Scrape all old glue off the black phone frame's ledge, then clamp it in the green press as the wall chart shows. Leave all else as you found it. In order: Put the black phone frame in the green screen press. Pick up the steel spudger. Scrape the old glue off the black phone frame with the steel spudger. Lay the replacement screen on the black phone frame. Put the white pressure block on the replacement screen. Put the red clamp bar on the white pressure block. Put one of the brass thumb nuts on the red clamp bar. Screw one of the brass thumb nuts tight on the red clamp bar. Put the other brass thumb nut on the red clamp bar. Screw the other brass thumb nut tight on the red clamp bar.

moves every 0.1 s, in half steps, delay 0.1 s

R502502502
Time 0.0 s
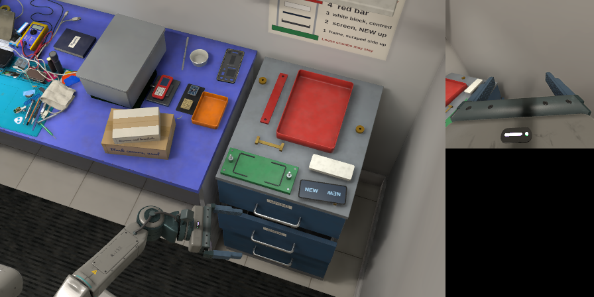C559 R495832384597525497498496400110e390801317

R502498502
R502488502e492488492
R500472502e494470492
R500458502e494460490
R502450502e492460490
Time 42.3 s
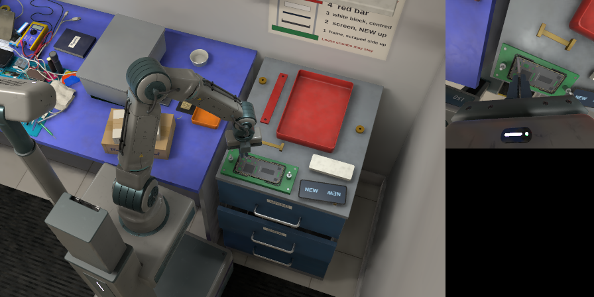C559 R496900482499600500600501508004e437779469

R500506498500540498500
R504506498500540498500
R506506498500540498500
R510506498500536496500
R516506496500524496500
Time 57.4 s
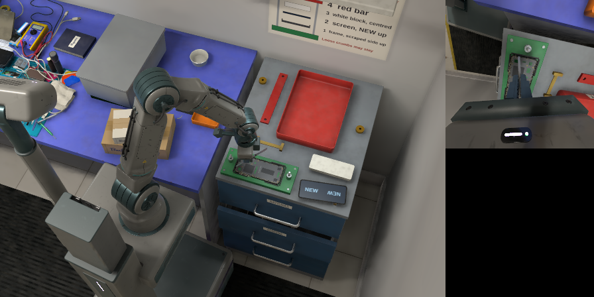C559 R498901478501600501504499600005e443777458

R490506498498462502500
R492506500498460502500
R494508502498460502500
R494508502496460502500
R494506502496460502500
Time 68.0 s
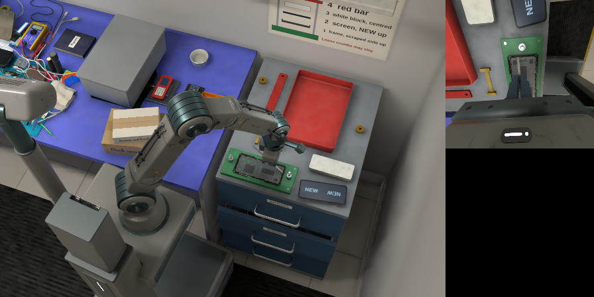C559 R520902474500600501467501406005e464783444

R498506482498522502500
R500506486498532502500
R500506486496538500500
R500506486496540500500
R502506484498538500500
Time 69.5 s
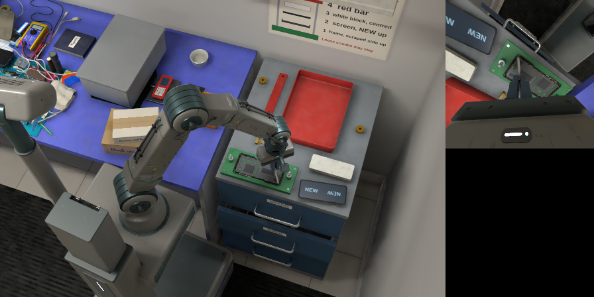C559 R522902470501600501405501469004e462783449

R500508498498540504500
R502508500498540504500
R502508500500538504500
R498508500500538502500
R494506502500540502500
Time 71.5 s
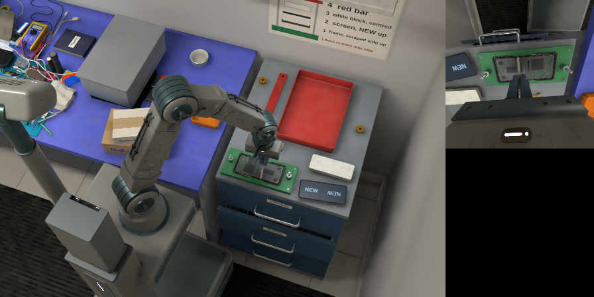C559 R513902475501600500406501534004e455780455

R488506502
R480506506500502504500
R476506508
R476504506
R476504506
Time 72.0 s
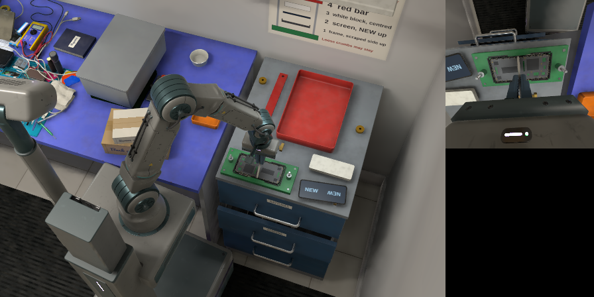C559 R509902477500600500406500534005e454780455

R476504504
R478504504
R476504506
R476504506
R476504506
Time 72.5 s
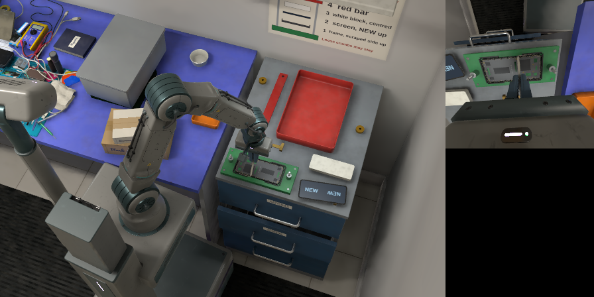C559 R504902479500600500406500534004e451779455

R478504506
R478504506
R478504504500506502500
R482504504500512500500
R484504502500524502500
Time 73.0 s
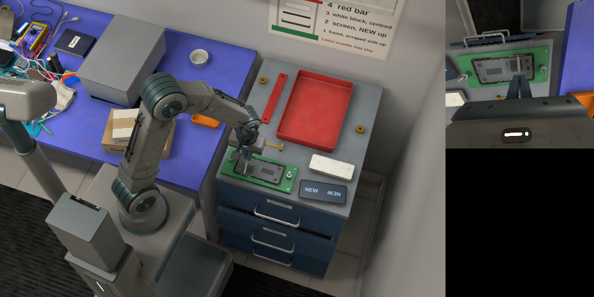C559 R499902480501600501407500537004e448778455

R488504500498534502500
R490504498498540502500
R488504498500540502500
R488504496500540502500
R488504496500538502500
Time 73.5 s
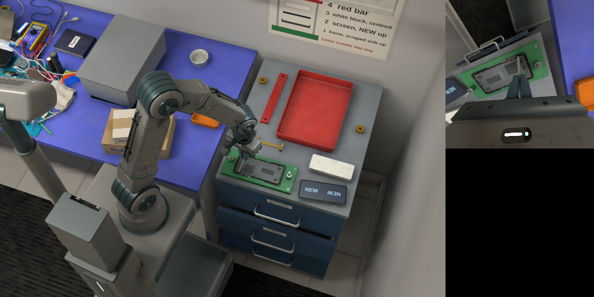C559 R497902481501600500423500564004e446777456

R494504494500540502500
R498504494500540502500
R500506494500540502500
R498506494500538502500
R498506494500540502500
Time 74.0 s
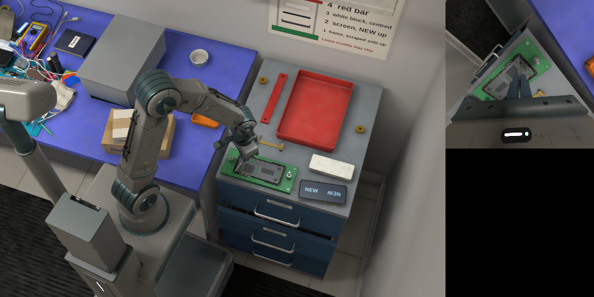C559 R497902480501600500451501587004e444777457

R498506496500540504500
R498506496500540504500
R498506496502540502500
R498506496502540502500
R498506498502540502500
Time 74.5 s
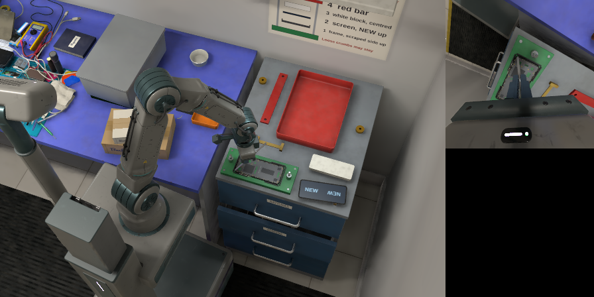C559 R497902478501600499484501599005e444777459

R498506498502540502500
R500506500504540500500
R500506504504540500500
R500506508502540502500
R502506514502534502500
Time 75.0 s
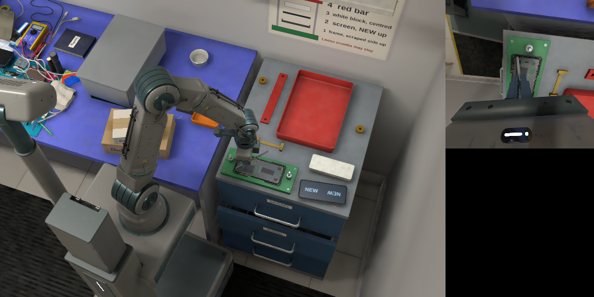C559 R498902476500600499520501598005e443778460

R502506516504526500500
R500506512504516500500
hold
hold
R496506504502490500500
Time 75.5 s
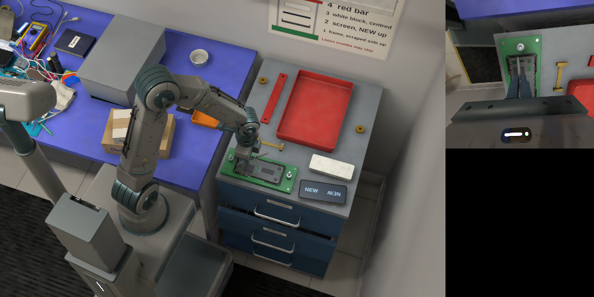C559 R499902478500600499535501594005e443778462

R496506502502482500500
R496506500502478502500
R494506498500476502500
R492506494500470502500
R490506492500464502500
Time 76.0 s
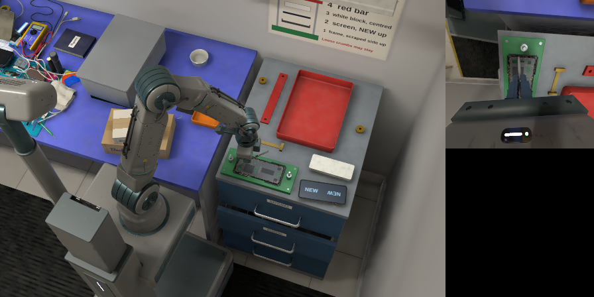C559 R499902478501600500520500598004e444778461

R488506492498460502500
R488506494498460502500
R490508496498460502500
R492508498498460502500
R492508502496460502500
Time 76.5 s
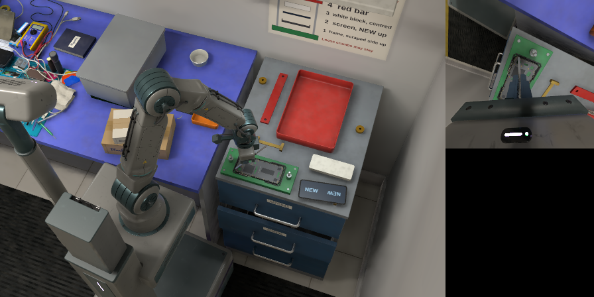C559 R497902478501600501483499598004e444777458

R494508502496460502500
R494508502498460502500
R494508502498460502500
R496506502498460500500
R496506504498460500500
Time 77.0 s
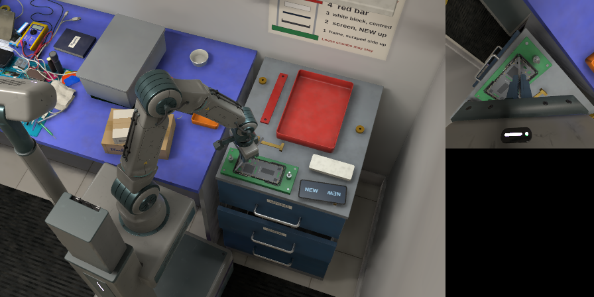C559 R497902479500600501449499586004e445777457

R496506502498462500500
R496506504498462500500
R498506504498460500500
R498506502498460498500
R502506500500460498500
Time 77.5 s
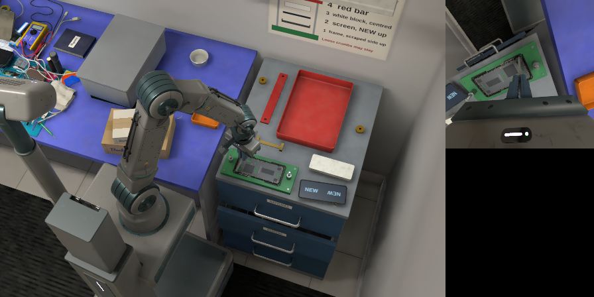C559 R496902481499600500423499563005e445777456

R506506498500460498500
R510506496498464500500
R512504494498470498500
R514504492498480498500
R518504490
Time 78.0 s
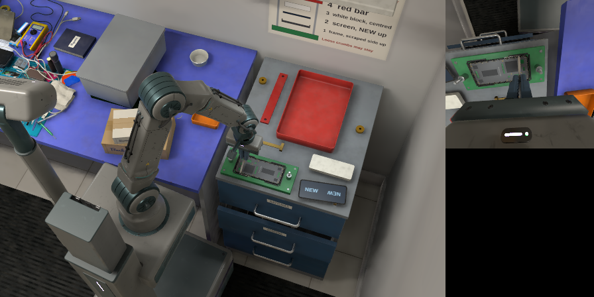C559 R497903481500600501407500537005e447777455

R520504488
R522504488
R522504488
R522506488
R522506488
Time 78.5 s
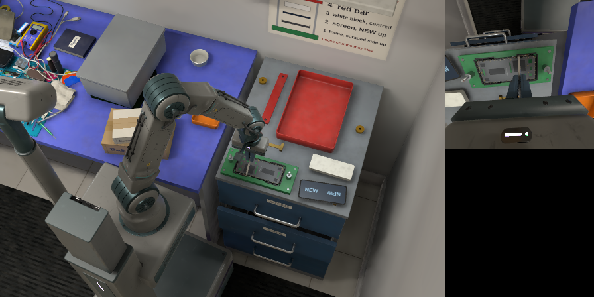C559 R502902479500600501406499535005e450778455

R520506488
R514506490
hold
hold
hold
R496506498
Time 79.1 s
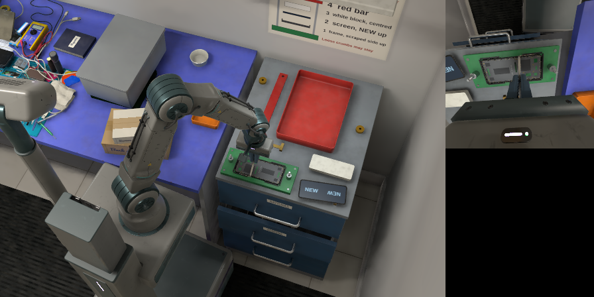C559 R505903478499600501406499535004e452779455

R488506502
R482506504
R478506506
R478506506
R476504506
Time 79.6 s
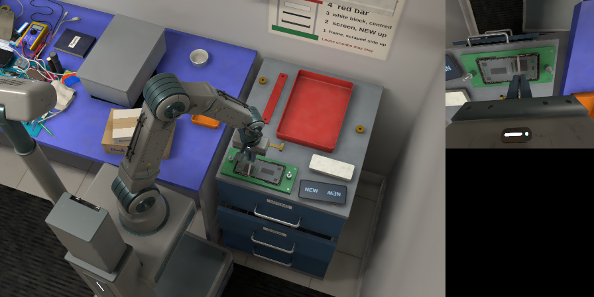C559 R502903479501600500406501535005e450778455

R478504506500506502500
R482504504500514502500
R486504500500526502500
R488504500500534502500
R488504498500538502500
